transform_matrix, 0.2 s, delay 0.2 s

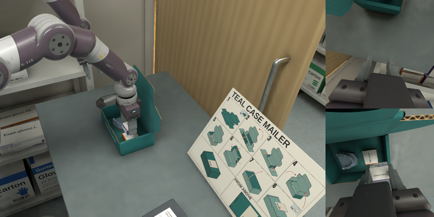R 542 -80 105, 3 -1 -100, 4 -100 1, 43. L 516 235 150, 14 1 -99, -99 0 -14, 40. Base. Camera 266 -808 846, 38 67 -64, 89 -46 4
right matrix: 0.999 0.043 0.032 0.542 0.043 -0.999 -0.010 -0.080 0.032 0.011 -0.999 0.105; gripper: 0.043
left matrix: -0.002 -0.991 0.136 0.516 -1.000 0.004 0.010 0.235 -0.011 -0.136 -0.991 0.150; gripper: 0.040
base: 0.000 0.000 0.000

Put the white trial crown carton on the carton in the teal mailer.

right matrix: 0.999 -0.006 0.037 0.555 -0.006 -1.000 -0.004 -0.048 0.037 0.004 -0.999 0.101; gripper: 0.034
left matrix: -0.002 -0.991 0.135 0.516 -1.000 0.004 0.010 0.235 -0.010 -0.135 -0.991 0.149
